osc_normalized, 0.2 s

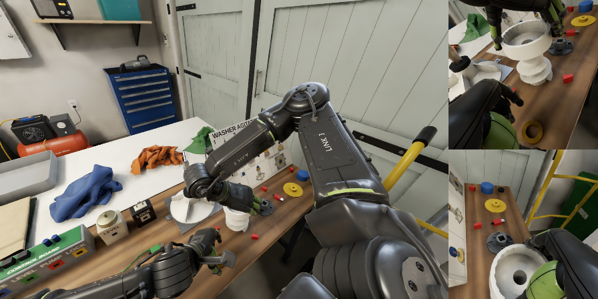R 353 -311 929, 26 -20 -95, -61 -79 0, 95, tips 16 -9 124, 22 104 125, 4 100 125, -12 98 122, -28 96 106. L 288 -182 856, -19 -27 -94, -79 61 -1, 47, tips 15 -4 124, 15 -89 126, 6 -43 74, -10 -40 66, -21 -39 60. Base. Head -37 35. Camera 92 -55 1401, 65 -49 -58, -60 -80 0

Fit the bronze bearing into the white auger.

[0.006, 0.000, 0.035, -0.004, -0.011, 0.000, -0.67, 0.000, 0.000, 0.000, 0.000, -0.007, -0.002, 0.000, 0.000, 0.000, 0.000, 0.000, 0.000, 0.000, 0.000, 0.000, 0.000, 0.000, 0.000, 0.000, 0.000, 0.000, 0.03, 0.000, 0.000, 0.000, 0.000, 0.000, 0.000, 0.000, 0.000, 0.000, 0.000, 0.000, 0.000, 0.000, 0.000, 0.000, 0.000, 0.000, 0.000, 0.000, 0.000]
